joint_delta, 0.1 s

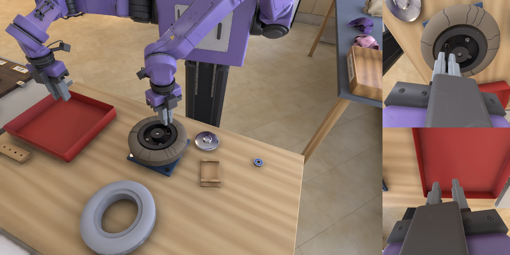R joints 115 86 69 112 -49 -115 63, 431 -420 171, 0 0 -100, 0 -100 0, 25. L joints 140 -12 41 93 -7 -59 122, 434 -53 145, -1 0 -100, 78 -63 -1, 8. Torso joints 712. Base. Camera 898 123 637, -67 -13 -73, -22 98 2

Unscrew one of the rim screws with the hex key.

R499499499499499502500500 L479534529503445480403492 B500500500
